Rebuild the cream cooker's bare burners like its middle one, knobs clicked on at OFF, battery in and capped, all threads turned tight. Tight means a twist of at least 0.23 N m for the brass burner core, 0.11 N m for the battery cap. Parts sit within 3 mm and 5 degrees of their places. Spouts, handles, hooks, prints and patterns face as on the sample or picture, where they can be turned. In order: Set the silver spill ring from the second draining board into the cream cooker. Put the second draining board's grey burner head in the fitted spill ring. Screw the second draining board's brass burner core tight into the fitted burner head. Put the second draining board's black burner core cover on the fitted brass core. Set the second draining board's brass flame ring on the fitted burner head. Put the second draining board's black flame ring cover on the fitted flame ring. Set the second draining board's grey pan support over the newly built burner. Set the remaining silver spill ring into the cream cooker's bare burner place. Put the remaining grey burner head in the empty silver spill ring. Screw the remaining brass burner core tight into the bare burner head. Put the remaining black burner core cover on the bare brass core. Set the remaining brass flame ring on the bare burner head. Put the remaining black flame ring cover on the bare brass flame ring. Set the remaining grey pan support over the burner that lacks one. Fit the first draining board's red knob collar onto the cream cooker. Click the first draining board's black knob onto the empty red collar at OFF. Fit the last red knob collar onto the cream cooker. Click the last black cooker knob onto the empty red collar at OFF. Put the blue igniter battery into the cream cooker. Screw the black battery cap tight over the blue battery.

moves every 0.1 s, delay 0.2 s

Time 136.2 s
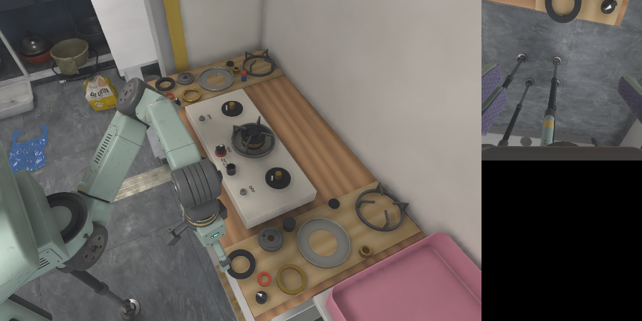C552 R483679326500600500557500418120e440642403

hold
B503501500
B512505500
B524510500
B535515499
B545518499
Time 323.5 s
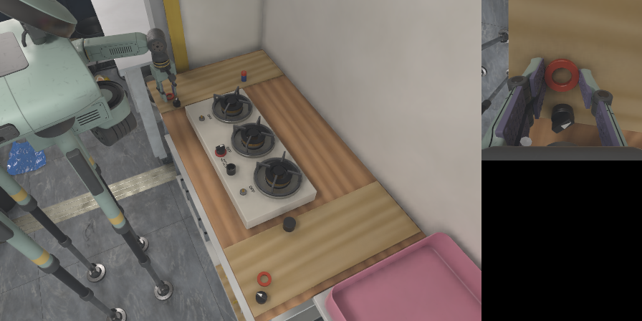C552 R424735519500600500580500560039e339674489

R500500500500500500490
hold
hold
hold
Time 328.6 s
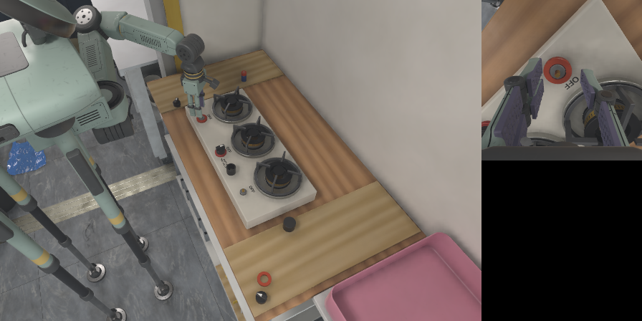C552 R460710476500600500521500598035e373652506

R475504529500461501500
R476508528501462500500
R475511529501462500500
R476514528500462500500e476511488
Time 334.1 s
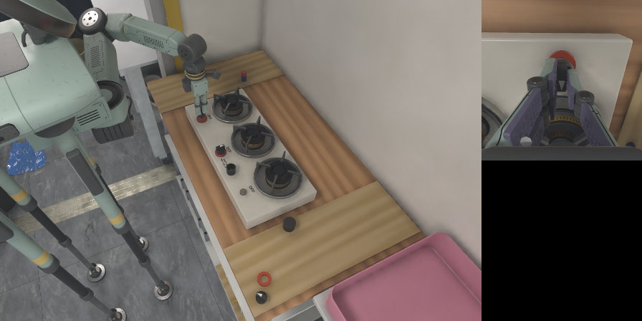C552 R464712472500600500457500590010e381654509

R500505500
R500505500
R500506500
hold
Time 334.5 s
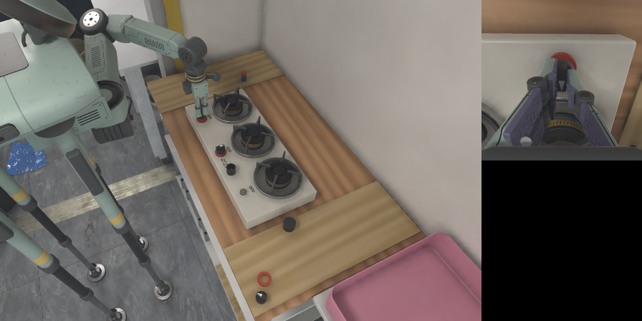C552 R464715472500600500457500590010e381655509

R500500500
R500499500
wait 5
R501501500
R501503500
R500505500
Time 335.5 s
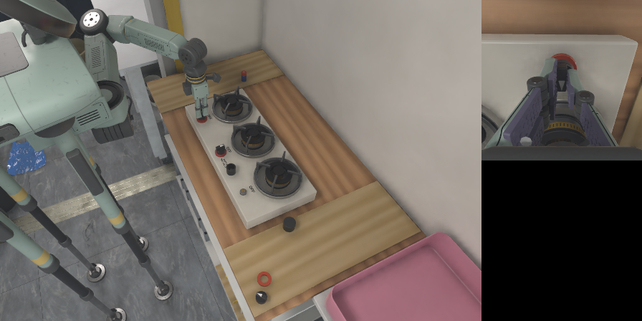C552 R464715472500600500457500590010e381655509

R500506500
hold
hold
R500509500
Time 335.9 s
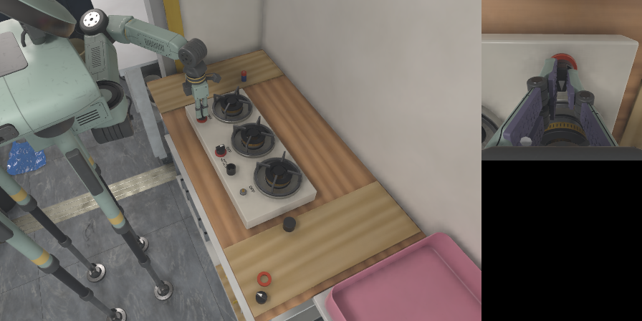C552 R464716472500600500457500590010e382655509

R500511500
R500513500
R500515500
R500517500
R500519500
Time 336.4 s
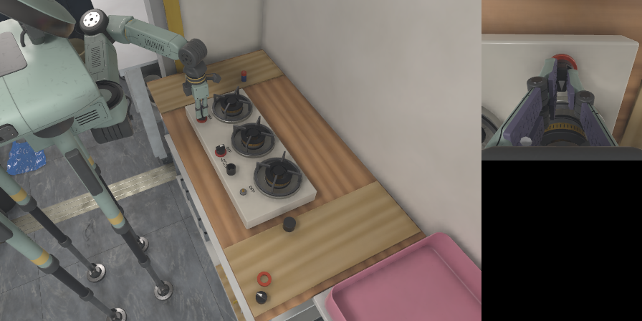C552 R464716472500600500457500590010e382655509

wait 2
R500508500
R500499500
R500496500
hold
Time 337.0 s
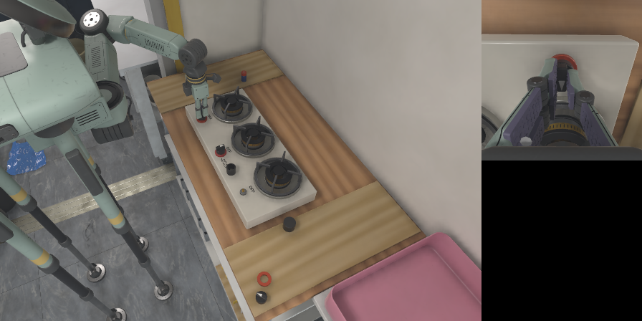C552 R464716472500600500457500590010e381655509

hold
R500500500
hold
hold
hold
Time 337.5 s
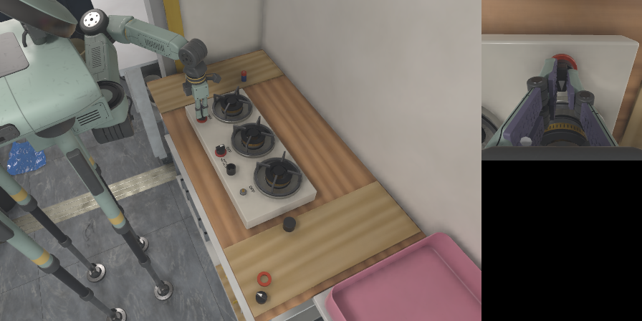C552 R464716472500600500457500590010e381655509

R500500500500500500513
hold
hold
hold
hold
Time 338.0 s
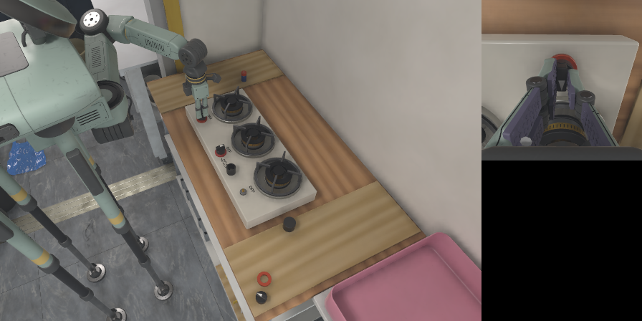C552 R464716472500600500457500590017e381655509

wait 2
R499500500
R499498500
R500497500
R500498500
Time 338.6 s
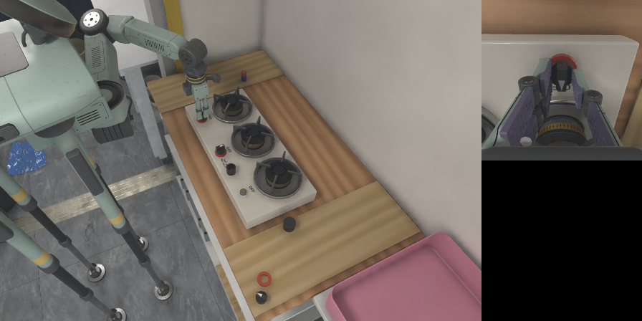C552 R463715472500600500457500590023e381655509

hold
hold
R501487497500500500532
R504476490500501500500
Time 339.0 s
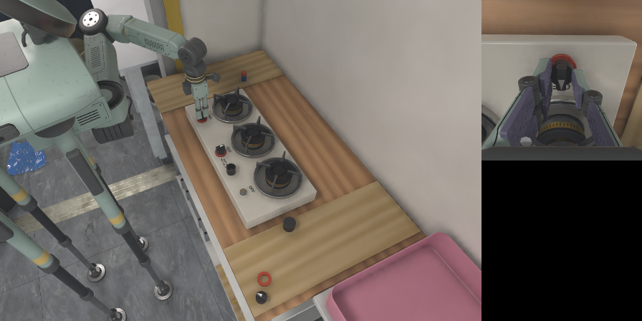C552 R463715472500600500457500590023e381655509

R511475471500505500500
R517483453500511500500e548493505
R522490442500517500500e565500507
R522496440499520500500e571498500
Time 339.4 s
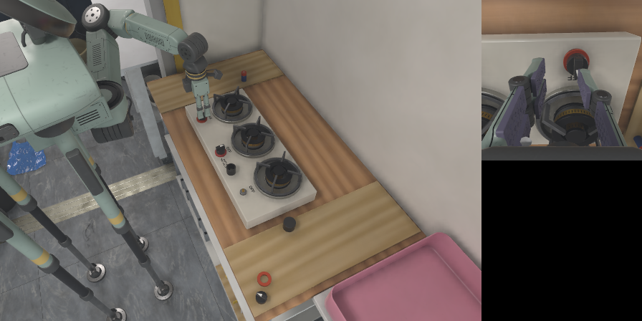C552 R467706461500600501464500593046e392650509

R522499440500521500500e574497494
R522501439500522500500e580506490
R522503441499521500500e576505482
R522504440499522500500
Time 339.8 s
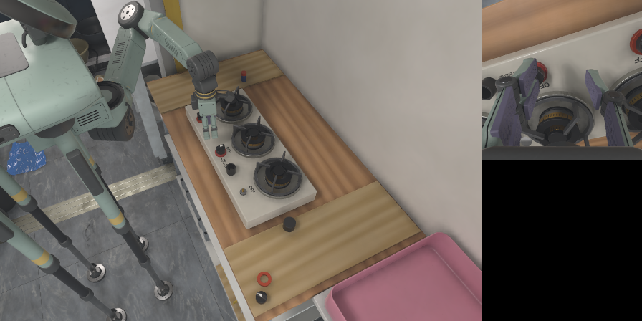C552 R477705435500600501494499600055e424650507

R523505439499522500500e569502467
R523505440499522499500e569515463
R522507441499521499500e563515457
R522508441499521500500
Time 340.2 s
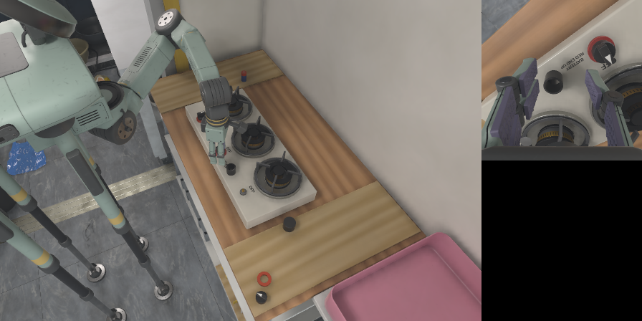C552 R486706409500600501526500597055e455652493

R523508440499522500500
R523509441499522499500
R522510442499521499500
R523511440499522499500
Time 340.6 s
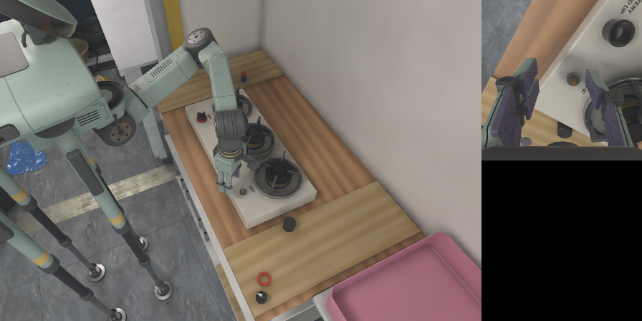C552 R496710384499600500555500584055e475654472

R523511442500521499500
R523513442499522499500
R523514443499521499500
R523516443499521499500
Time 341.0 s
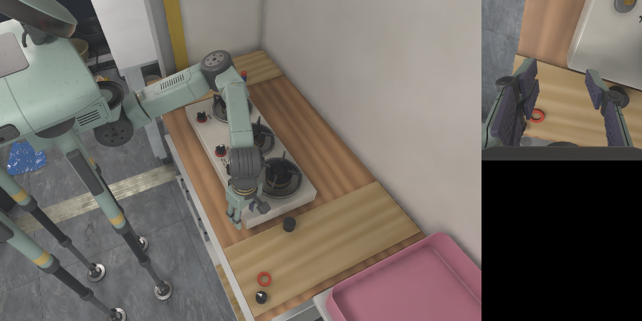C552 R506715355499600501581501559055e488658446

R522519444499521499500
R521523447499521499500
R518525458499518499500
R513523474499513499500
